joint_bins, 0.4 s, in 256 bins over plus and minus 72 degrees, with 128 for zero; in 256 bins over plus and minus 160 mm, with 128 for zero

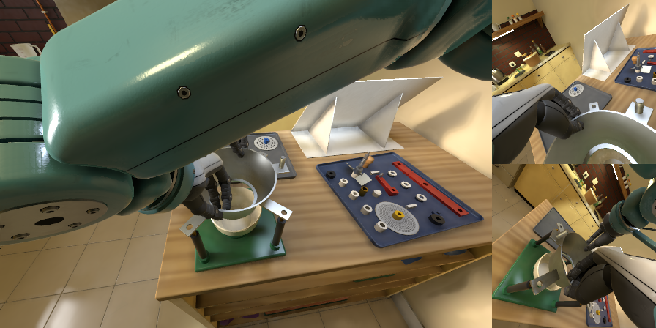R joints 141 -11 -94 106 101 -100 116, 342 52 1051, -4 -26 -96, 99 -16 0, 1, tips 15 37 124, 24 54 125, 6 52 124. L joints 113 32 -84 115 72 -74 82, 497 25 1052, -5 -25 -97, -99 17 0, 0, tips 15 -40 124, 23 -52 126, 7 -51 124. Torso joints 239. Base. Camera 180 3 1299, 74 2 -67, 3 -100 0

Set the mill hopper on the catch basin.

126 127 125 129 126 130 131 1 128 128 128 128 128 128 128 128 128 126 129 126 129 124 131 128 0 128 128 128 128 128 128 128 128 128 128 128 128 128
